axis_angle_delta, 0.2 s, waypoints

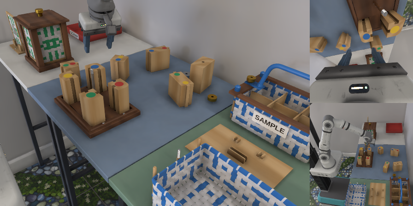R 517 212 168, 4 40 -91, -99 12 0, 62. Base. Camera 164 -538 517, 50 65 -57, 80 -60 2

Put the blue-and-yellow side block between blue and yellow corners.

position: 3.0 1.3 -0.4; rotation: -0.44 0.11 -0.89 14.4; gripper: 7.1
base: 0.0 0.0 0.0
